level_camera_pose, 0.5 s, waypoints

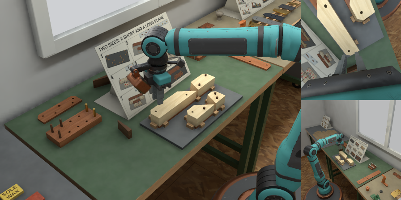R 21 756 1029, 2 100 0, 48 -1 -88, 26. Base. Camera 1730, 0 60 80, 100 1 0
R505689507502600500548499412026 B500500500

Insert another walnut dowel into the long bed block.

R455687502501600500548500412026
